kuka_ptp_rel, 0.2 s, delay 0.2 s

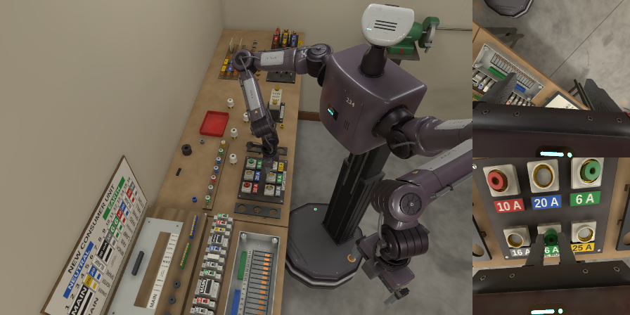R joints 76 47 -114 120 -64 -25 16, 311 -166 84, 0 0 -100, -59 -81 0, 20. L joints -3 139 -3 97 -74 48 104, 403 482 470, 0 0 -100, 0 100 0, 110. Torso joints 924. Base. Camera 771 594 1249, -24 -59 -77, -90 43 -5

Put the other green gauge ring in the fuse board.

R: PTP_REL {A1 0.26, A2 -0.44, A3 -0.64, A4 -0.18, A5 0.49, A6 0.02, A7 0.18}
R: GRIP(10.7)
